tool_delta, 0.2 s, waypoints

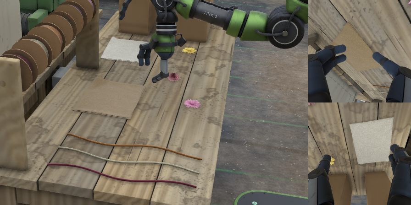R -13 628 1784, 0 100 0, -98 0 19, 126, tips 0 -75 146, 12 74 147, -12 74 147. L 21 678 1433, -31 92 25, 46 37 -81, 55, tips 0 37 139, 12 -36 139, -12 -36 139. Camera 781, 3 48 88, 100 -5 0

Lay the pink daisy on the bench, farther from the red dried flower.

R500499500500500500500 L539528494490508524483t500493497i500505499m500505499
